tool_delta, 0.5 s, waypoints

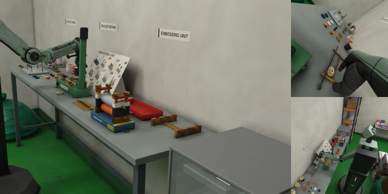R -437 455 2264, 33 94 10, -42 5 91, 26, tips 19 25 148, 20 87 150, 8 52 89, -14 48 79. Base. Camera 534, 1 26 96, 100 -3 0

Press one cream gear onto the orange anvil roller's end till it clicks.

R513502537499500499501t500500500i500500500m500500500r500500500 B500500500
